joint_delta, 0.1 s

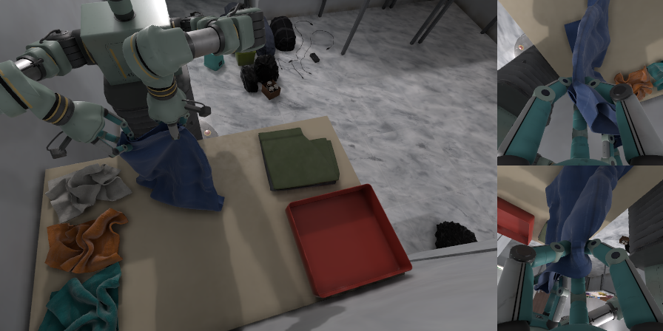R joints 111 27 -74 85 -96 110 32, 489 -32 351, -1 47 -88, -100 0 0, 7, tips 0 -20 143, 10 -1 147, -5 -2 147. L joints 124 21 -93 78 -105 130 14, 490 90 350, 0 -5 -100, 100 0 0, 2, tips 0 10 148, 7 -5 149, -7 -5 148. Torso joints 257. Base. Camera 886 153 897, -41 16 -90, 27 96 5

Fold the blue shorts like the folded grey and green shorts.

R501500498499499502499520t500518491i465487471m534485469 L499502501501500499501536t500471480i465521467m533520470
